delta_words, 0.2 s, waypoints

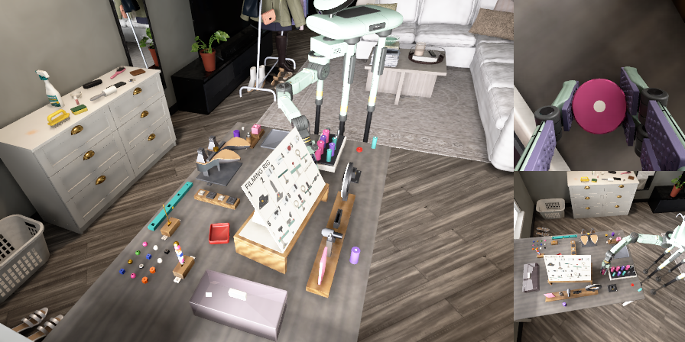R 216 1020 1270, 24 89 -39, -85 0 -53, 36. Base. Camera 1063, -4 62 78, 100 6 0

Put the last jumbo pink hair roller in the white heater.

R left 1 up 29 away 2 close 8 B500500500
